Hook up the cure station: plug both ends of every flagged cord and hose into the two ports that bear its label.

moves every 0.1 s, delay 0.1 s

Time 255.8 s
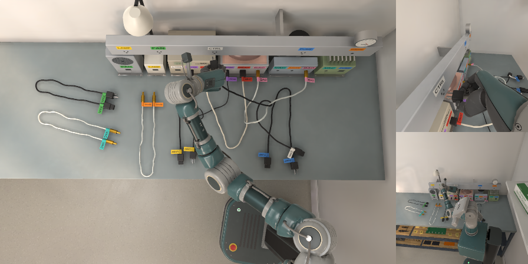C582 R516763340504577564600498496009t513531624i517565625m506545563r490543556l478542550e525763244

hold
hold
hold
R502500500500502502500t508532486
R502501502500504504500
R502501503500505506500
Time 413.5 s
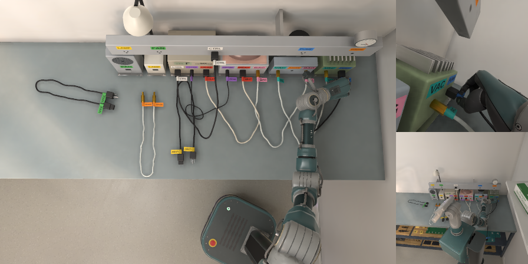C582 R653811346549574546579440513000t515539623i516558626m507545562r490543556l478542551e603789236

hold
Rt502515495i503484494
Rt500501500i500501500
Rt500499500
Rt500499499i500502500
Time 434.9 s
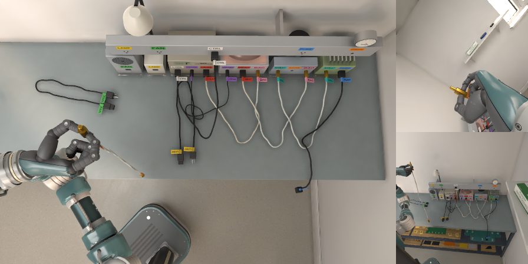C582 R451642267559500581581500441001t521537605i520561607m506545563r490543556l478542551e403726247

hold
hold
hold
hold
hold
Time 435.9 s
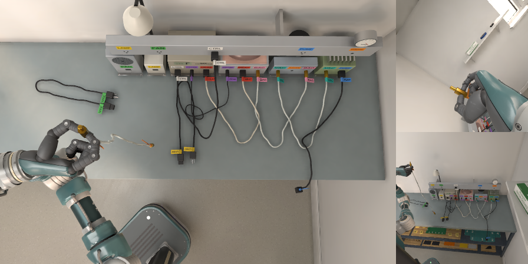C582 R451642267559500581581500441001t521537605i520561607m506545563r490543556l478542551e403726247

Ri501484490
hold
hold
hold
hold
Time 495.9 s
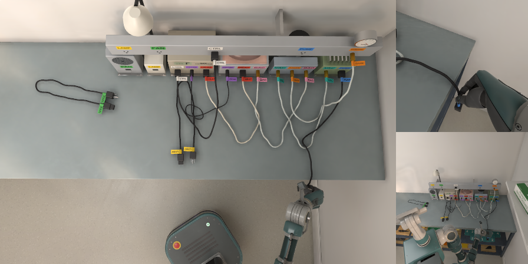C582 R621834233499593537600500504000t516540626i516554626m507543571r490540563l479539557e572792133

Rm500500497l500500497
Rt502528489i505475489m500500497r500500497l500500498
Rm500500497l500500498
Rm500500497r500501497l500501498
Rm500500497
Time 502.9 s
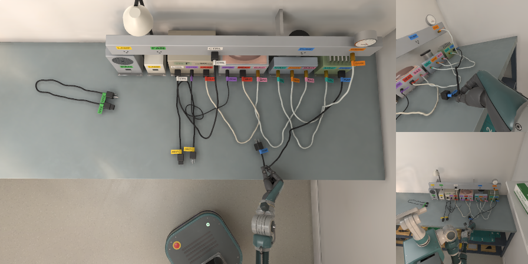C582 R571810251466548581592500538000t516541626i516555627m507545563r490543556l478542551e559789119

hold
R501507501e504500501
R502514502e507500502
R501511501t500518493i503482493m500500502r500499502l500499501e506500502
Rt500502497i501496497m500498507r500498506l501498505
Rt499491498i499506499m500499507r500497507l500499506
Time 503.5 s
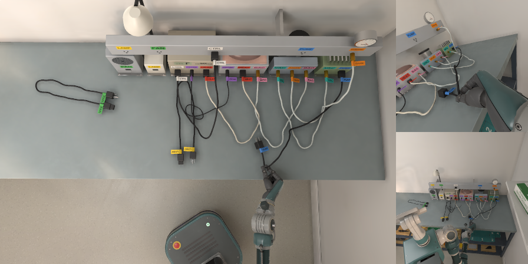C582 R572814251466548581592500538000t516541626i516555626m507545563r490542556l478542551e561789120

Rt499490498i499508499m500500506r500499507l501498507
Rt499491498i499508499m500500503
Rt500495500i500506500m500500502r500501503
Rt500499501i500504500m499500502r500500502l500500501
R499500498t500496501i499507500m499500502
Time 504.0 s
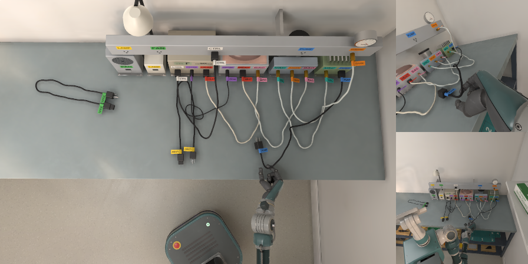C582 R572814251466548581592500538008t515530624i515564625m507543571r490540565l479539559e561789120

R500500490t500491500i499511499m500500502e503494491
R500498482t500490500i499508500e508487484
R499491480497500499500m500500501e520482484
R499484484493500497500i500500501e532480491
R499478495489500495500e541485506
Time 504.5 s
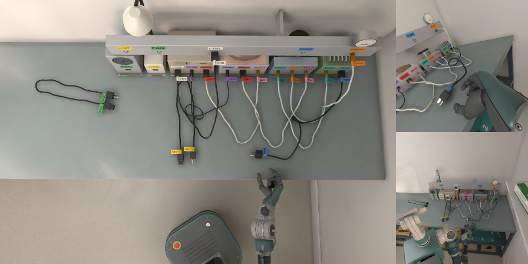C582 R572813245467550580592500538023t515521624i515575625m506544574r490540566l479539559e565784115

R498476505488500495500e541492520
R496479508489500496500
R497484506491500497500
R498490503495500498500
hold
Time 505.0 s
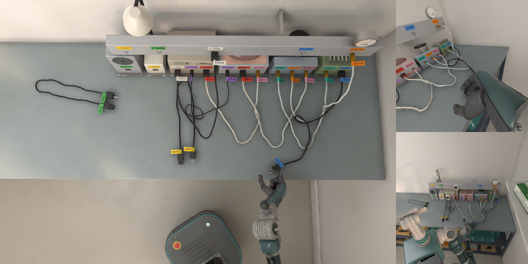C582 R572803245471567569593501538024t515520625i515574626m506543574r490540566l479539559e582780122

hold
hold
R511498503499495500500
R525496507498490501500
R538493510496486501500e547460507
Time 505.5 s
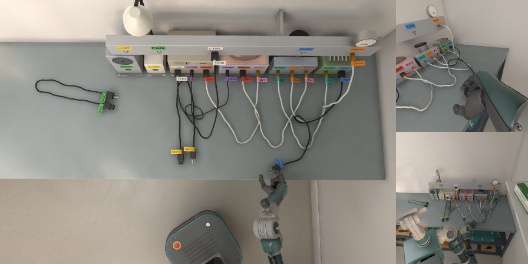C582 R573801246470568567592501540024t515520625i515574626m506543574r490540566l479539559e586778123

R543491512496484501500e543458508
R541491512496483501500e541454511
R535493511496483501500e538452515
R523496509497483501500e527465516
R512499507497483501500e515483515
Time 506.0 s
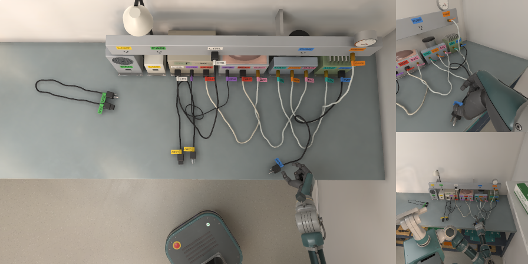C582 R595798252450572548574507567024t515520625i515574626m506543574r490540566l479539559e612752130

R504502505497483501500e509494515
R501503505497482501500e508497516
R500504505497482500500e507501518
R500503505497482500500e503509519
R500503505497482500500e500516521
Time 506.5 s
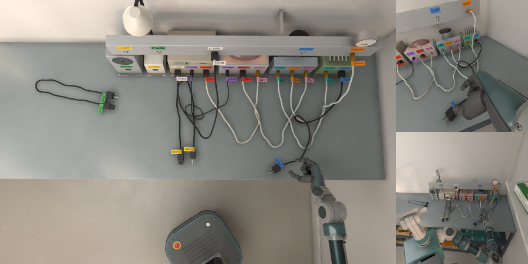C582 R598799254437573527551512585024t515520625i515574626m506543574r490540566l479539559e615750137

R499503505498482500500e498519523
R499504504498482500500e497519525
R499503504497482500500e498516528
R499504505497482499500e499513531
R499504505497482499500e502506532
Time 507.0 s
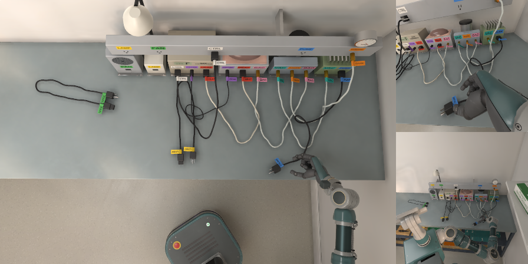C582 R598801255432573502520516597024t515520625i515574626m506543574r490540566l479539559e614759148

R499504505497482499500
R499503505497482498500
R499503505497482498500
R498503504498483498500
R498503504498483498500
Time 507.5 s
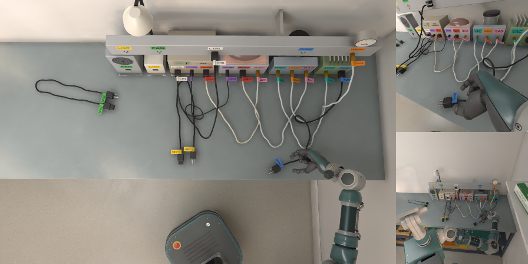C582 R598803257438574473484522596024t515520625i515574626m506543574r490540566l479539559e616758168

R499503504498483498500
R499502503498486498500
R498501502498490499500
R499500500499495499500
hold
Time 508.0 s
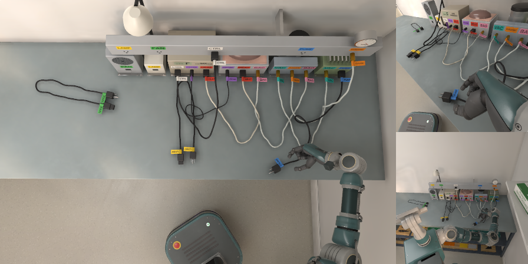C582 R598804258448574457463526589024t515520625i515574626m506543574r490540566l479539559e616755178

R499500498500500500500
R499500499
hold
hold
Re494509503
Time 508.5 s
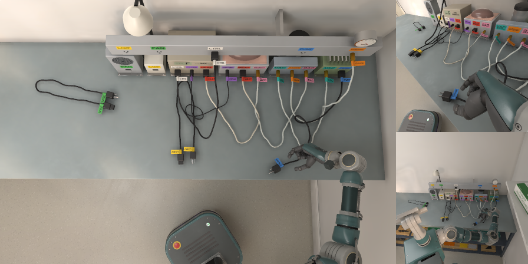C582 R599805258449574456461526589024t515520625i515574626m506543574r490540566l479539559e616754179

Re488521504
Re484527506
Re482527508
Re481525510
Re480523512
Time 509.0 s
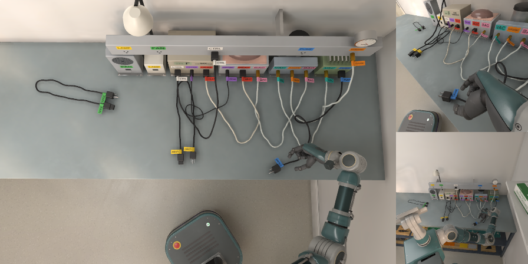C582 R599805258449574456462526589024t515520625i515574626m506543574r490540566l479539559e610765180

Re479521514
Re478519515
Re478517517
Re484512514
hold
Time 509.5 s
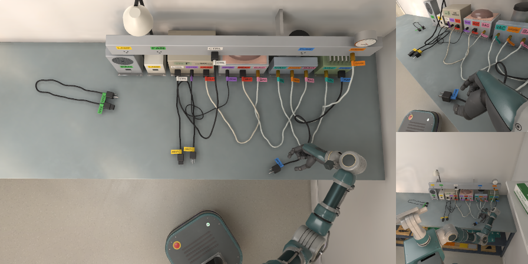C582 R598805258449574457462525589024t515520625i515574626m506543574r490540566l479539559e598777186

hold
hold
hold
R496500497504500501500e501501494
R492500494509500504500e501504484
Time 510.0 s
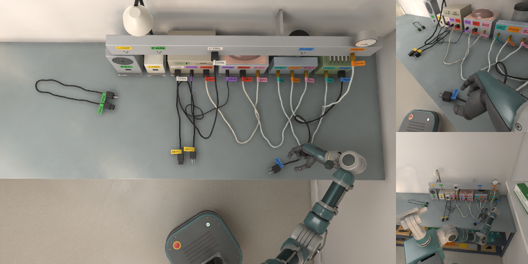C582 R598804258449574457461525589024t515520625i515574626m506543574r490540566l479539559e597778187

R489500491513500506500e499508477
R488500490514500506500e497509476
R487504492505500502500e498505485
R487508495494501498500
R489511498486501495500
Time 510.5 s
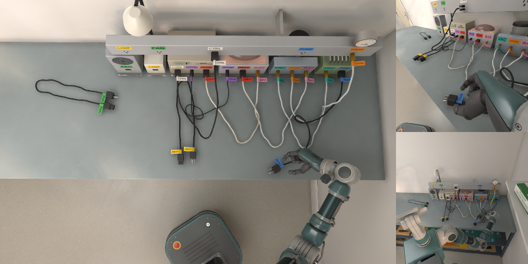C582 R592806255444576468460509591024t515520625i515574626m506543574r490540566l479539559e596782177

R491511499484500493500e512488508
R492511499484500493500e516483508
R491513498485500494500e511486509
R491517497490500496500
R492519497496500498500
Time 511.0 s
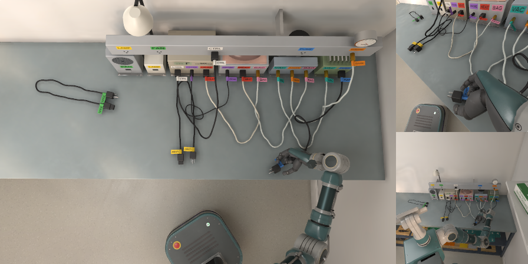C582 R588813254452570447463538585024t515520625i515574626m506543574r490540566l479539559e601777179

R495513498499500499500
R498505499
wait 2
Rt500504500i500496500
Rt500506500i500494500
Rt500506500i500494500
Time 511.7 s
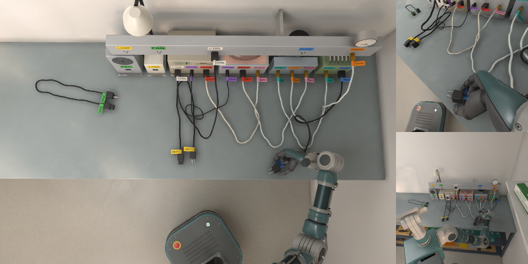C582 R587818253453570446464541584023t515520625i515574626m506543574r490540566l479539559e600777180

Rt500505500i500493500
Rt500505500i500493500
Rt500505500i500493500
Rt500501499i500497499
Rt501514496i502485495m500500498r500500498l500500499
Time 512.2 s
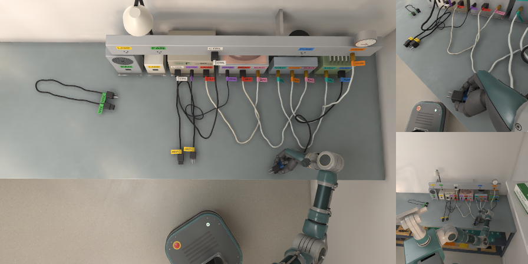C582 R587818253453570446464541584012t515527625i515565626m506543574r490540566l479539559e600777180

Rt503527490i505474489m500500497r500500497l501500497
Rt504535485i506467484
R499498499m500500497r500500497
R499489499i504467484m500500497r500500497l501500497
R500479499500501500500t505533486m500500497
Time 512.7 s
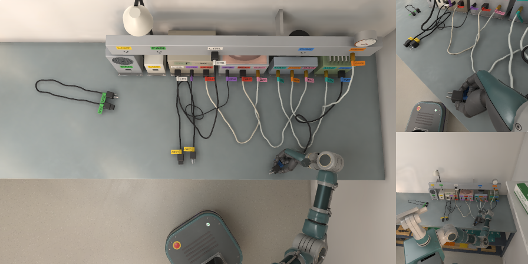C582 R587817253453570446464541584009t514529624i517563625m506544571r490540563l479539557e600777180

R500471501500502500500m500500497r500500497
R500469502501503500500m500500497r500500497l500500498e509490502
R499479502e509491502
Rm500500497r500501498l500501498
hold
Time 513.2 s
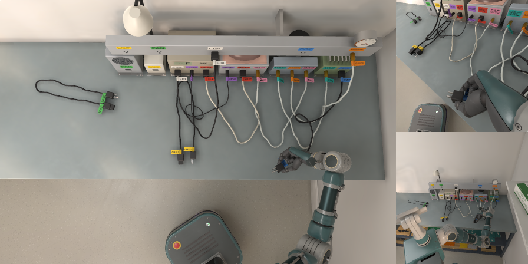C582 R587805254452571448467540585009t515529624i515563625m506544566r491540559l479539553e603774179

hold
Rt505534485m500501498r499501499l500501499
hold
R499500498
Rr500501499l500501499
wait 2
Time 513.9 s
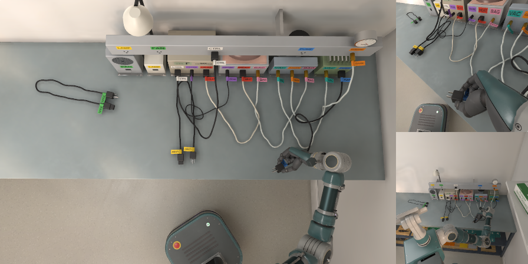C582 R587805254451570448466540585010t515529624i515563625m506545563r490542557l479541551e603774179

R501485506501506501500r500502499
R503471513502512501500
R504466518503515500500
R504469521503517500500
R504473522504518500500
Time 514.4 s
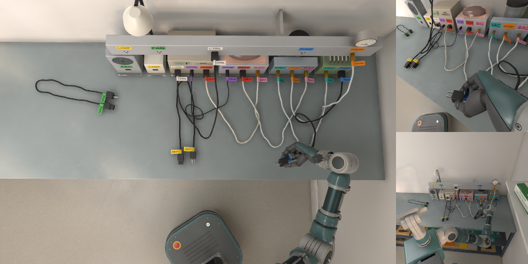C582 R588793262441572462485536592010t515529624i515563625m506545563r490543556l478542551e604773181

R504478522504518500500
R504482521504519500500
R504486521504519500500
R503490521504518499500
R503492521504518499500
